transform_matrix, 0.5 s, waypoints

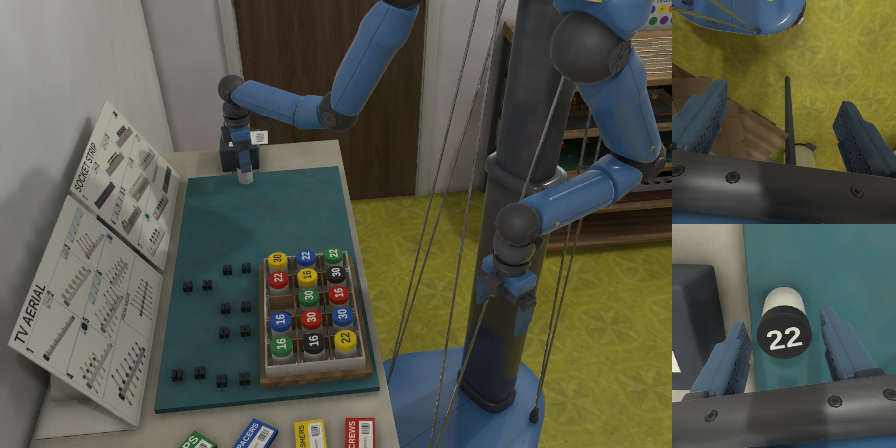R 273 -650 79, 0 1 -100, 31 95 1, 62. L 170 211 117, 0 0 -100, 5 100 0, 94. Base. Camera 925 743 1042, -45 -65 -62, -81 59 -3
right matrix: -0.951 0.310 0.001 0.273 0.310 0.951 0.008 -0.650 0.002 0.008 -1.000 0.079; gripper: 0.062
left matrix: -0.999 0.053 -0.004 0.170 0.053 0.999 -0.001 0.211 0.004 -0.001 -1.000 0.117; gripper: 0.094
base: 0.000 0.000 0.000

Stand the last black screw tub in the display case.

right matrix: -0.951 0.309 0.000 0.273 0.309 0.951 0.001 -0.650 0.001 0.001 -1.000 0.073; gripper: 0.032
left matrix: -0.999 0.053 -0.004 0.169 0.053 0.999 -0.001 0.211 0.004 -0.001 -1.000 0.117
